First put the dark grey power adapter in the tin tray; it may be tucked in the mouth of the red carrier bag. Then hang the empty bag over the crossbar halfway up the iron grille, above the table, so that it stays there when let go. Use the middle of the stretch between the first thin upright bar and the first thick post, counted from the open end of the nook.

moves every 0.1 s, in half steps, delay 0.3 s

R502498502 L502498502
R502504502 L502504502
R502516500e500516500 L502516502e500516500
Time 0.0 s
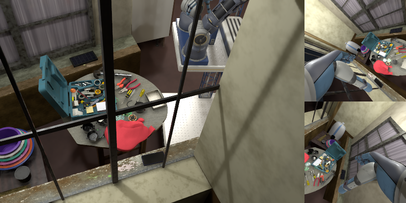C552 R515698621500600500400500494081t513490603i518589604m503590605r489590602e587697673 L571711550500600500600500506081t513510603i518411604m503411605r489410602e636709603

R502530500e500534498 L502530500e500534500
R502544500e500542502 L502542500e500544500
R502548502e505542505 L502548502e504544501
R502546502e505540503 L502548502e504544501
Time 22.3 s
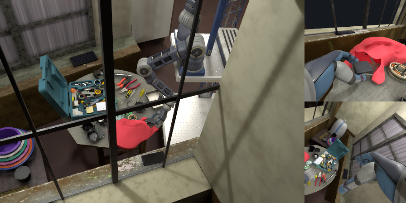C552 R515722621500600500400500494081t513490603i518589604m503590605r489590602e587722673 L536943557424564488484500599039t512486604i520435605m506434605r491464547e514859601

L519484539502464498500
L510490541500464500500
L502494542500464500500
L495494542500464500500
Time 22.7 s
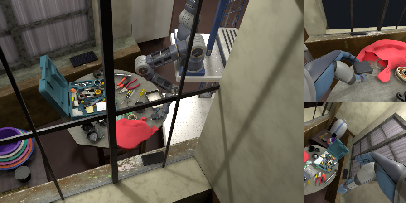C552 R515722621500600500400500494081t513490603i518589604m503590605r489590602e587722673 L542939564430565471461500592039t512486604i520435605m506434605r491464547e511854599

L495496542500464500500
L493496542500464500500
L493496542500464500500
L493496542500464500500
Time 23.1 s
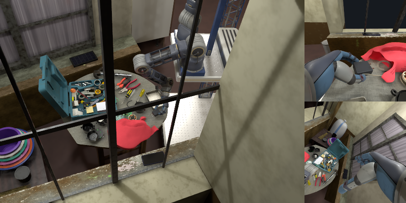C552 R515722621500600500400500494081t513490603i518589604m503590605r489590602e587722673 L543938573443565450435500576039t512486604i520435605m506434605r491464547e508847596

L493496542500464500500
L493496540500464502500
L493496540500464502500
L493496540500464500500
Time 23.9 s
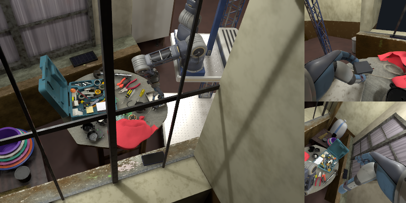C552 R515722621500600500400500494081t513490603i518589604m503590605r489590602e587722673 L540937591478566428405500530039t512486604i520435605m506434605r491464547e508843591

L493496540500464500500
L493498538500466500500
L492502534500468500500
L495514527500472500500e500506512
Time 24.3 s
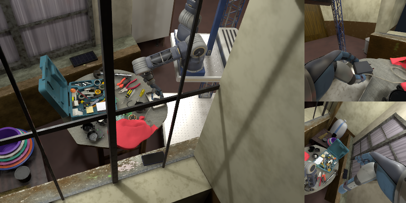C552 R515722621500600500400500494081t513490603i518589604m503590605r489590602e587721673 L539936599498566424400500502039t512486604i520435605m506434605r491464547e509845587

L498528521500480500500e500512522
L500538512498490500500e503522528
L501542506e504522532
L500536502500498502500t503477495i499511498m499513497r500501501e503518528
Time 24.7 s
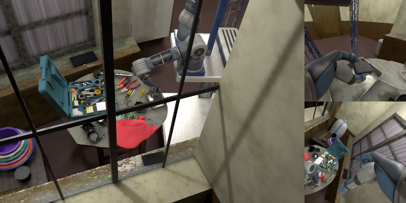C552 R515722621500600500400500494081t513490603i518589604m503590605r489590602e587721673 L538939605513565425401500483039t512486604i520435605m506434605r491464547e509846588

L500526500t502491499i499503500m499504499r500501504
L502514500t501504500i500495500m499496500r500503506
Lt501506500i500494500m499495500r500502506
Lt500507500i500494500m500495500r500501505
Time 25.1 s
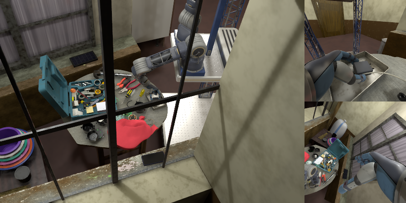C552 R515722621500600500400500494081t513490603i518589604m503590605r489590602e587722673 L538947606516565426402500479039t512486604i520435605m506434605r491464547e510851594

Lm500496499
Lt500502500i500499500r500500502
hold
L500498500t500499500
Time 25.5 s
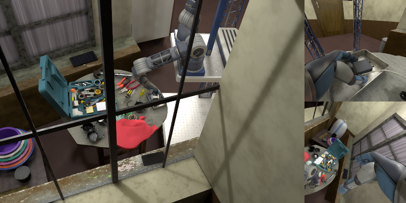C552 R515722621500600500400500494081t513490603i518589604m503590605r489590602e587722673 L539948606515565426402500480053t513493605i520428605m505428605r492466555e511852595

hold
Lm500500501
L502490500m500501501
L502478500
L499458496502502500500
L494440491504504497500t500503500i500498500m500498500
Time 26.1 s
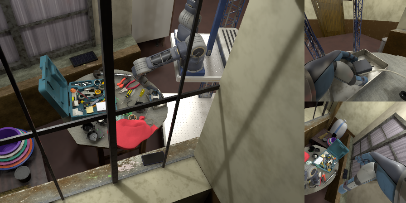C552 R515722621500600500400500494081t513490603i518589604m503590605r489590602e587722673 L538947606515565426402500480053t513493604i520428605m505427605r492466555e510851594

L490438479507506495500t500514500i500487500m500487500
L484444468513510494500i500487500
L476454456519516490500
L469462445522520488500
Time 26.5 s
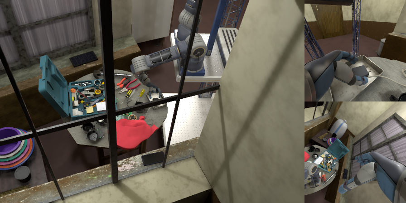C552 R515722621500600500400500494081t513490603i518589604m503590605r489590602e587722673 L537937604514567427402502483061t513497605i520424606m506424606r492466555e507842590

L468468439524520487500e508460442
L468470437524520487500e512462441
L466472437524522489500e511460449
L466474437524524489500e513460451
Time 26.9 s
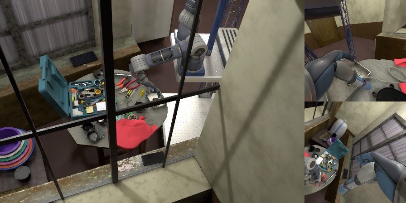C552 R515722621500600500400500494081t513490603i518589604m503590605r489590602e587722673 L531928593511577438401512497080t513507604i520415605m506415606r492466555e507831578

L466480435523524490500e514466457
L465486433521526492500e515470461
L465492433519526494500e517470460
L465496433519528494500e516476467
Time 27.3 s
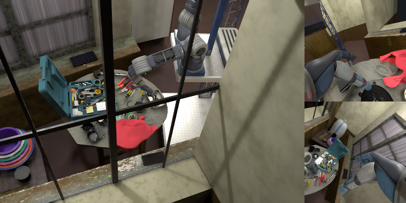C552 R515722621500600500400500494081t513490603i518589604m503590605r489590602e587721673 L523924579509587451403519517080t513507604i520415605m506415606r492466555e510823567

L465498433520530496500e518478466
L465500433520530496500
L463502432520528496500
L463502432520528498500
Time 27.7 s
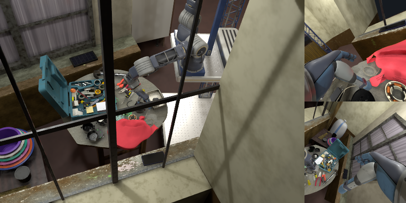C552 R515722621500600500400500494081t513490603i518589604m503590605r489590602e587722673 L515923567504592462409520537080t513507604i520415605m506415606r492466555e513818561

L465502433520530498500
L463502432520530496500
L463502434520530496500
L463502434518530497500e526496467
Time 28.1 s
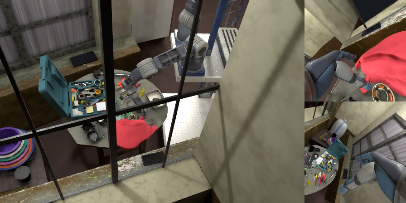C552 R515722621500600500400500494081t513490603i518589604m503590605r489590602e587721673 L506924551499597478422513561080t513507604i520415605m506415606r492466555e518813552

L465502433518528497500
L468502437518526499500
L475500452514522499500
L482500469510514498500
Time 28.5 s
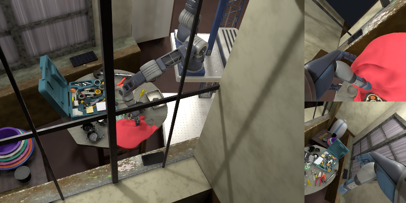C552 R515722621500600500400500494081t513490603i518589604m503590605r489590602e587721673 L499925538499600490435507576080t513507604i520415605m506415606r492466555e522812547

L491498485504506499500
L499498496
L502498500500502500500
hold
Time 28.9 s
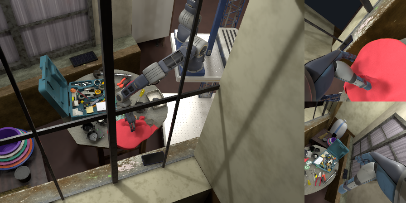C552 R515722621500600500400500494081t513490603i518589604m503590605r489590602e587722673 L493925529500600500446500584080t513507604i520415605m506415606r492466555e526812543

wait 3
Lt500501500i499498500m499499500r500501507
Lt500502499i498497499m499497499r499496527
Lt500503499i498497499m498496500r498470544
Lr499448538
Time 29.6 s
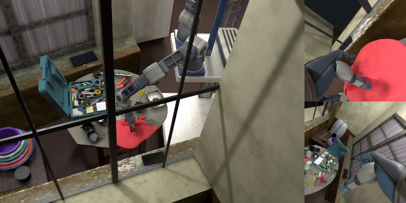C552 R515722621500600500400500494081t513490603i518589604m503590605r489590602e587722673 L493926529500600500447500585080t513507604i520414605m505415606r492467556e526812543

Lm499498500r499450519
Lr499473503
Lr499487498
Lt500497501i500502501m500502500r500499499
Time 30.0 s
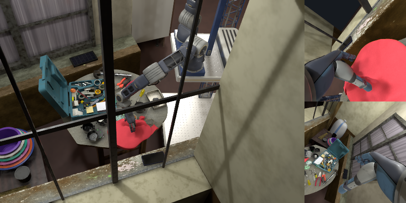C552 R515722621500600500400500494081t513490603i518589604m503590605r489590602e587722673 L493926529500600500447500585081t513510604i518411604m504411605r490431603e526812543

L500504502t500486501i500512501m500512500r500510499
L500512502500498500500m500512500
L502526502t500493500i500510500m500511500r500504500
L503540504500498502500t500494500i500502500m500501500r500503500
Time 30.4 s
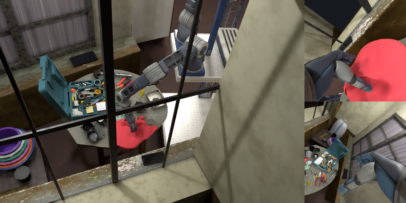C552 R515722621500600500400500494081t513490603i518589604m503590605r489590602e587722673 L493926529500600500447500585081t513509604i518412605m503412605r490414602e526812543

L503550504500496502500t500499500i500501500m500501500r500501500
L503554504t500492500i500504500m500502500r500503500
L503554504500498500500t501484499i499510500m500506500
L503552504498498500500t500501500i500501500m500502500
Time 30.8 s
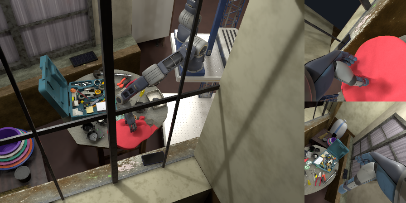C552 R515722621500600500400500494081t513490603i518589604m503590605r489590602e587722673 L493931529500600500446500584061t513497605i518424606m504423605r490422602e526817544

L502546502i500497500
L502538502500498500500t499501500i500502500m500502500r500502500
L500530502t500497500i500503500m500505500r500505500
L500522502t500497500
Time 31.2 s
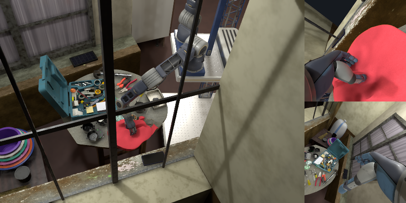C552 R515722621500600500400500494081t513490603i518589604m503590605r489590602e587722673 L494945530500600500444500583049t513489605i518429606m504426605r490425602e524831548

L500514500t500496500i500504500m500505500r500505500
Li500504500m500505500r500505500
Li500505500m500505500r500505500
Li500505500m500505500r500505500
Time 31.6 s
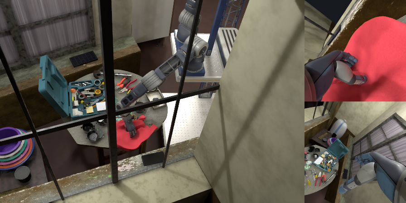C552 R515722621500600500400500494081t513490603i518589604m503590605r489590602e587722673 L493950530500600500443500582048t512490605i518430606m504429605r490429602e524836549

Li500505500m500505500r500505500
Lt501496500i500505500m500505500r500505500
Lt501495500i500506500m500502500r500505500
Lm500499500r500505500
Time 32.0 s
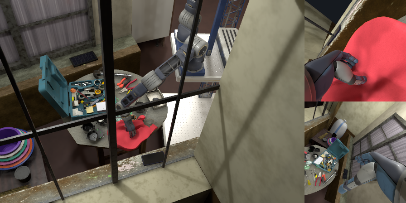C552 R515722621500600500400500494081t513490603i518589604m503590605r489590602e587722673 L493950529500600500443500582044t511490605i517434606m503432605r490435602e524836550

Li500507500r500505500
Lt501494500i500502500r500505500
Lr500505500
Lt501494500r500505500
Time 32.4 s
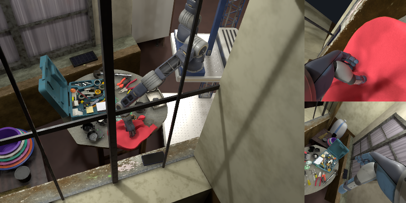C552 R515722621500600500400500494081t513490603i518589604m503590605r489590602e587722673 L493950529500600499443501582042t511489605i517436606m503435605r490441602e524836550

Lt501494500r500505500
L505508503r500506500
Lt501493499r500506500
Lr500506499
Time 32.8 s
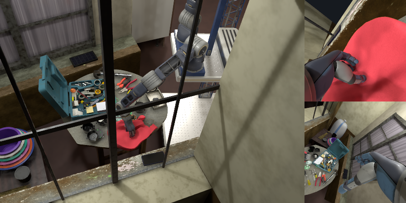C552 R515722621500600500400500494081t513490603i518589604m503590605r489590602e587722673 L493950529500600499443501582040t511487605i517435606m503434605r490447602e524836550

Lt501493499r500507499
Lt501494500r500506499
Lr500506500
Lr500506500
